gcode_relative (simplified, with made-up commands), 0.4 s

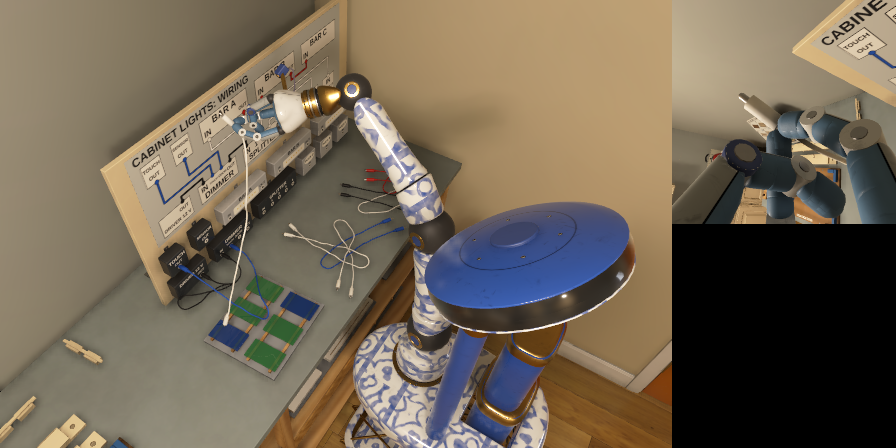R 541 71 657, 76 60 -26, -20 -16 -97, 12, tips 0 28 100, 7 0 142, -7 0 142. Base. Camera -126 689 1360, 37 -54 -76, -83 -56 0

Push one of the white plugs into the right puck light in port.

G91 G1 X0.0 Y0.0 Z0.0 A0.0 B0.0 C0.0 S10.7
M100 (base) 0.0 -7.9 0.0
